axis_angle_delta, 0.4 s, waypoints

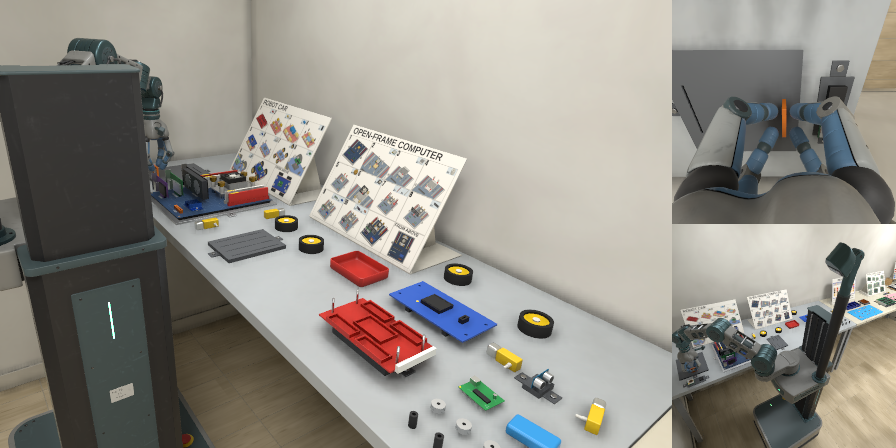R 572 -349 53, 0 0 -100, 70 71 0, 30, tips 0 -24 158, 24 0 158, 0 24 158, -24 0 158. Base. Camera -1130 159 558, 73 -56 -39, -59 -80 5

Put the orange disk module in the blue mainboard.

position: 0.0 0.0 -0.7; rotation: -0.76 -0.65 -0.06 0.1; gripper: 2.9; thumb: 0.0 0.0 0.0; index: 0.0 0.0 0.0; middle: 0.0 0.0 0.0; ring: 0.0 0.0 0.0
base: 0.0 0.0 0.0
